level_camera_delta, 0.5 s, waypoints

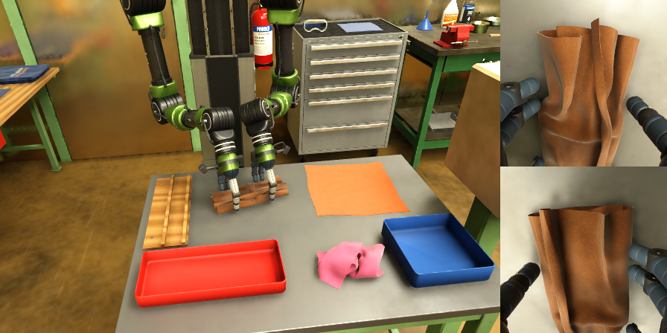R -86 685 904, 0 100 1, -34 -1 94, 90, tips 0 -54 146, 12 53 146, -12 53 147. L 21 685 946, 0 100 1, 35 1 -94, 88, tips 0 53 145, 12 -52 146, -12 -52 147. Base. Camera 1560, -2 54 84, 100 4 0

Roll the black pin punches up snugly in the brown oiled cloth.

R501510499499500500503t500498500i500501500m500501500 L500510500500500500501t500500500i500500500m500500500 B500500500
